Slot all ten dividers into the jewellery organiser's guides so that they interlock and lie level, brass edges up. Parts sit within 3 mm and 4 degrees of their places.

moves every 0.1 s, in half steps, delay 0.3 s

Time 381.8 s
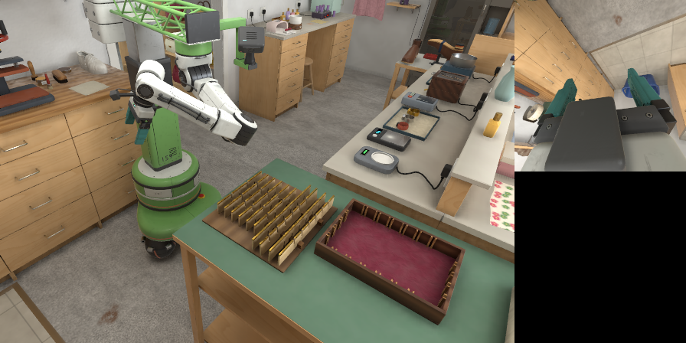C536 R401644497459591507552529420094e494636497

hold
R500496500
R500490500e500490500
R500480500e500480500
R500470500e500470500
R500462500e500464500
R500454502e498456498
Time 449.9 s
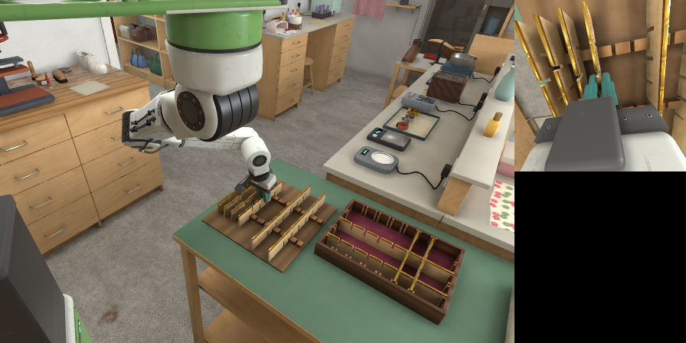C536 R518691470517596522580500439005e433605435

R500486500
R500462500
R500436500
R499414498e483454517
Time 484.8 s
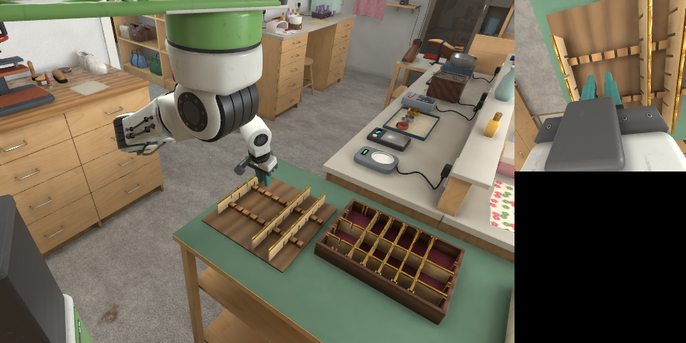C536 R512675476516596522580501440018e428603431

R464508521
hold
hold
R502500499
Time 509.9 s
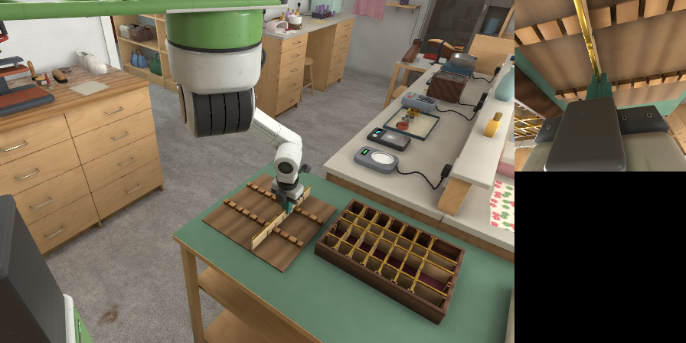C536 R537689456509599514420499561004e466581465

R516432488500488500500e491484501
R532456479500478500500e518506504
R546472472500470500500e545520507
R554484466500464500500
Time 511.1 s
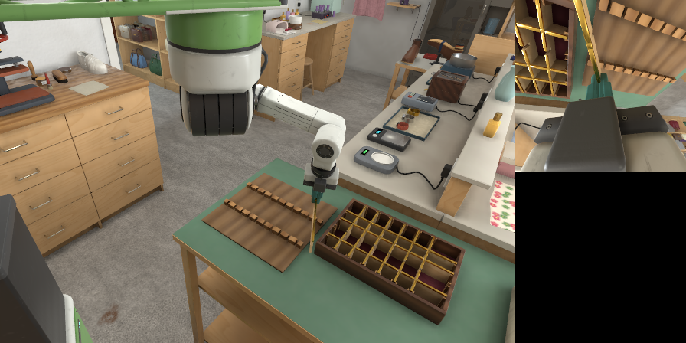C536 R559667441501599516401499512004e489587466

R556500462500464497500
R556498462500462497500
R555498463500462500500
R555498463500464500500
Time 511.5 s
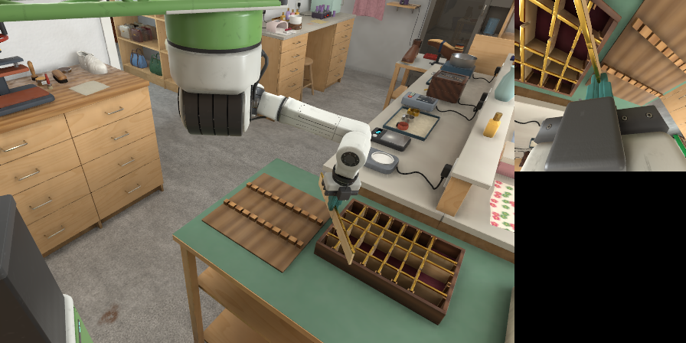C536 R571667433496599517401499485004e503594462

R556500462500464500500
R556500462500462497500
R555500463502462499500e563510467
R555502463500464500500e563508464
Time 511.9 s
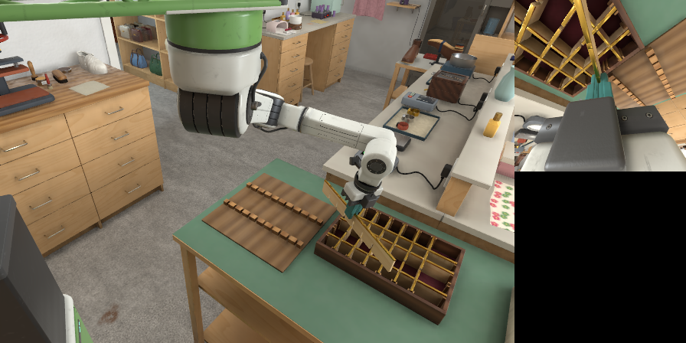C536 R583667425492598515409499458004e517599456

R556510462500464500500e560512460
R551518465499466498500e550516459
R543526471500472497500e540516464
R531526478500480497500
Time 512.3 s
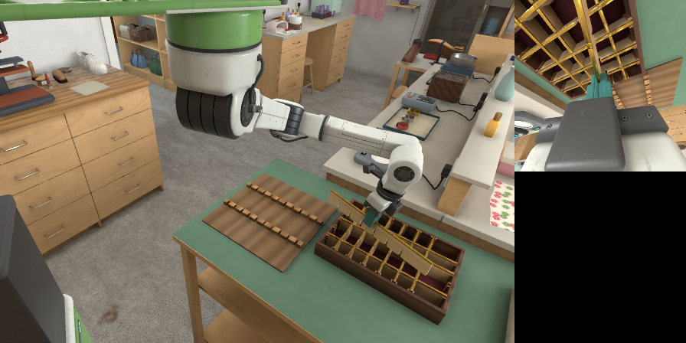C536 R595668418488598513424499435004e531602448

R519522486500486500500
R510512493
R503506498
hold
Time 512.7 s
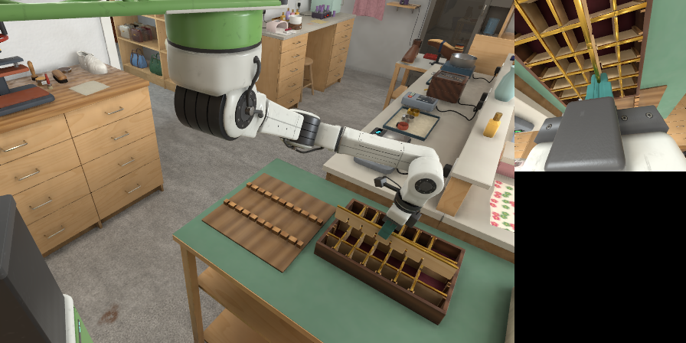C536 R603673412486598511438500422004e537605441

hold
hold
R498510501498498497500
R498520501495498494500
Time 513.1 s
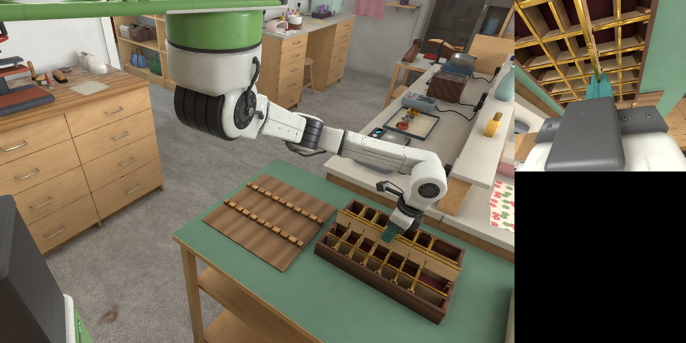C536 R604675411486598510439500421004e538605441

R498522501
R498516501
R497514502
R497512502
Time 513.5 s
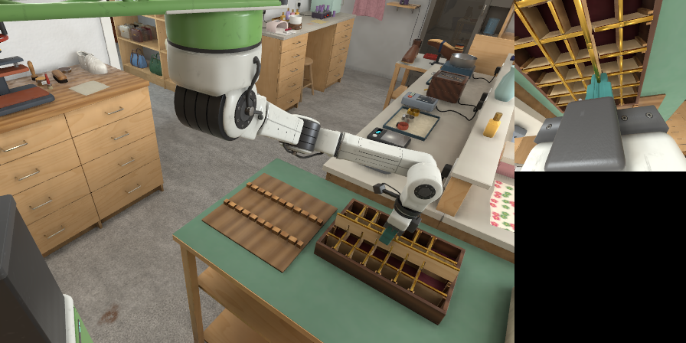C536 R603678412488599508440500420004e536608441

R498514501500500500500
R500516500501500502500
R500518500501500502500
R500520500501500502500
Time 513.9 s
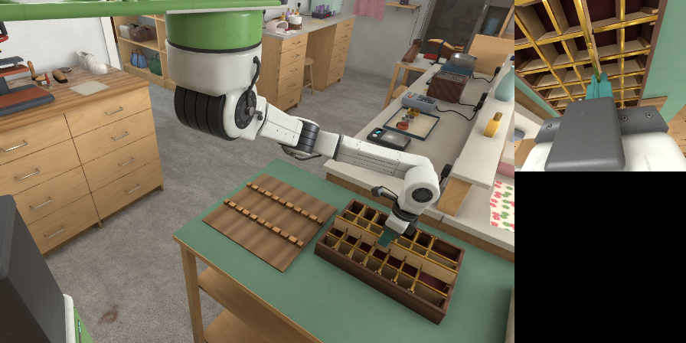C536 R603680412487599509440499420004e536608440

R500524500
R500528500
R500532500
R500534500
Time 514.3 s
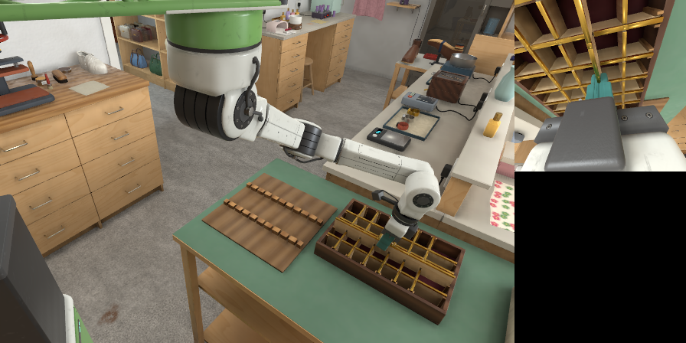C536 R603685412486598510440499420004e537609438

R500534500
R500526500
R500512500
R498502501
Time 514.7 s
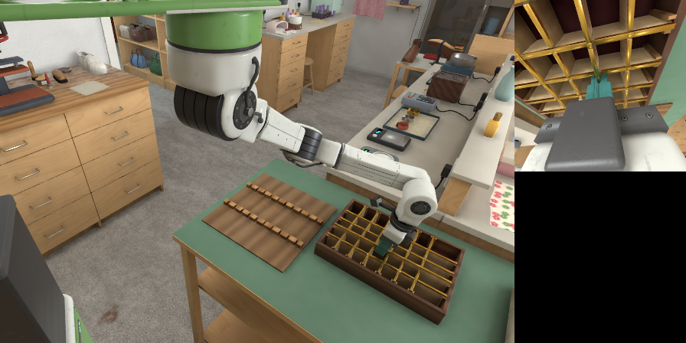C536 R603691412486599510440499420004e537612436

hold
hold
R500502500500500500514
hold
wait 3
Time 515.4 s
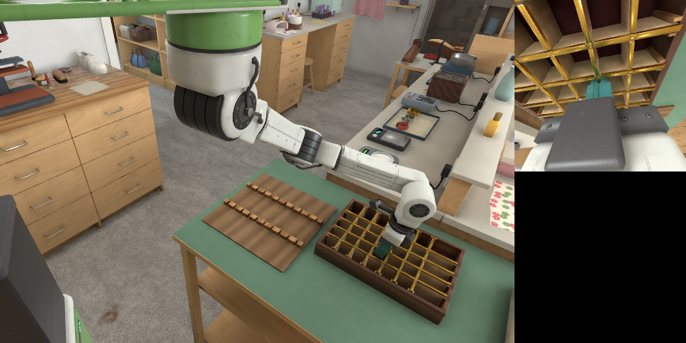C536 R603691412486599510440499420004e537612436

hold
R499492498
R499460498e502480516
R497424500502500499510
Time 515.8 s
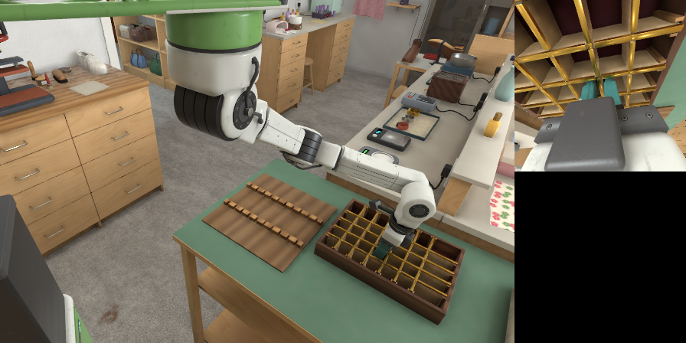C536 R603691412486599510440499420018e537612436

R489404498504500492500
R474402492504500485529
R453410487506500478500
R437422481507500475534e433488548
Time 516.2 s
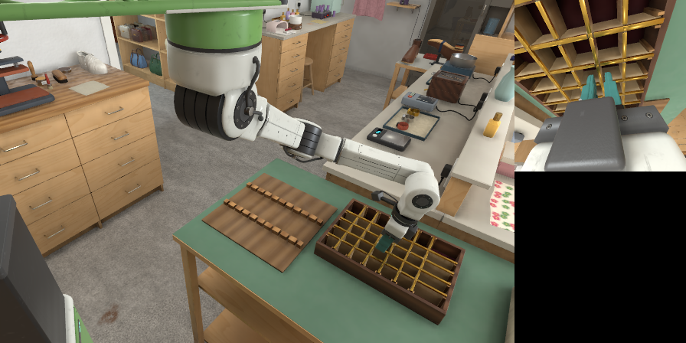C536 R602678411488599511440502420018e535607441

R436440482507500475500
R445458485505500479500
R469478491502500489500
R489492495500500497500
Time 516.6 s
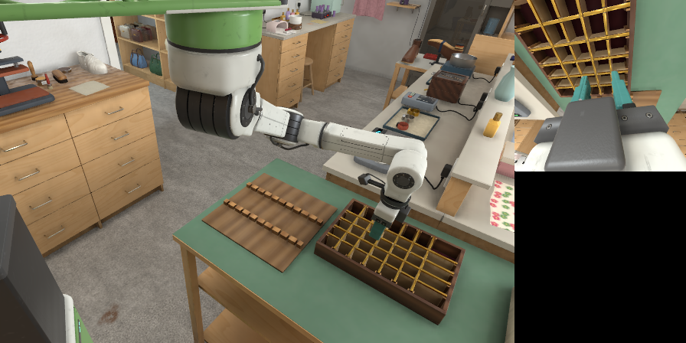C536 R590661408508598516441518421054e522605450

hold
hold
hold
R500500500
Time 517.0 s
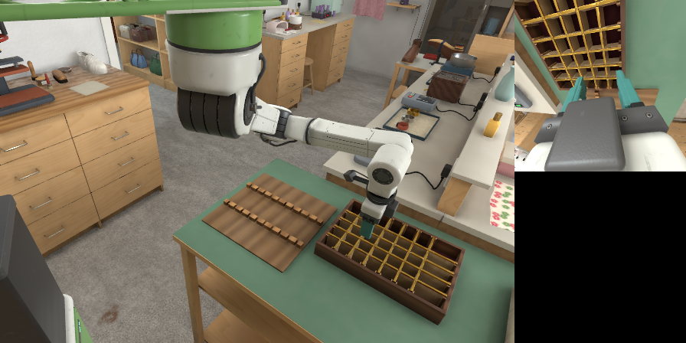C536 R587659407511598517442520421056e518605452

hold
hold
hold
hold
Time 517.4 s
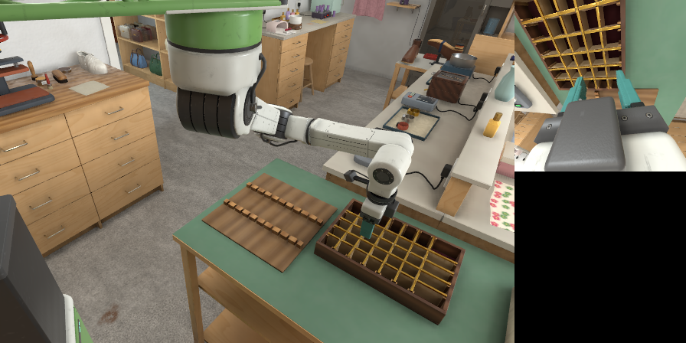C536 R587659407511598517442520421056e518605452

hold
hold
hold
hold
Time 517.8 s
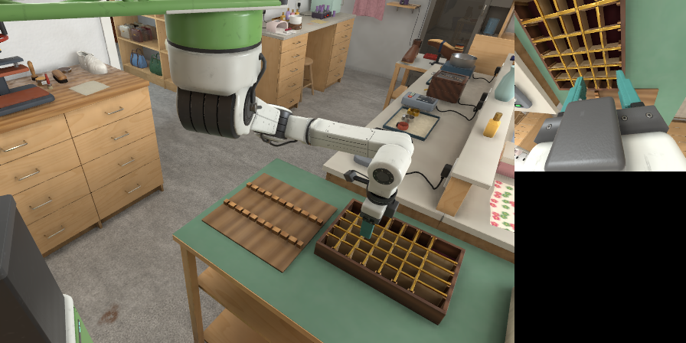C536 R587659407511598517442520421056e518605452

done
